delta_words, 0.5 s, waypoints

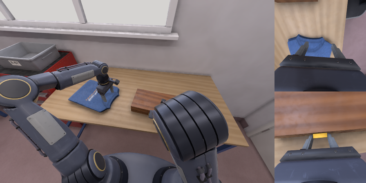R 141 623 352, 14 85 51, 96 0 -27, 50. L -198 528 454, 0 100 0, -36 0 -93, 80. Base. Head 8 47. Camera 1480, 0 73 68, 100 0 0

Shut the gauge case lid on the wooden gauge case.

R left 1 open 22 L right 0 tipaway 0 B500500500
